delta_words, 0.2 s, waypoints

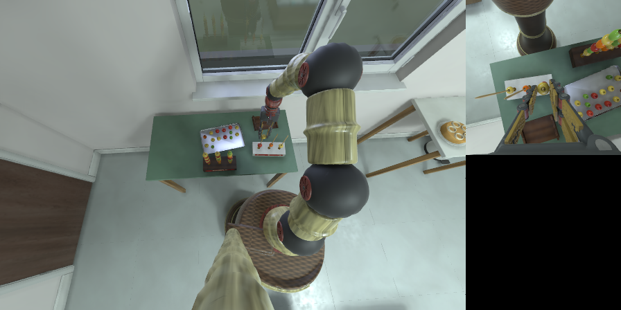R 180 850 452, -4 96 -27, -99 0 13, 28. Base. Camera 1083, 0 93 36, 100 0 0

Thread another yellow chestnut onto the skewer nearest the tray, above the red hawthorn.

R down 47 away 3 tipaway 0 close 5 B500500500
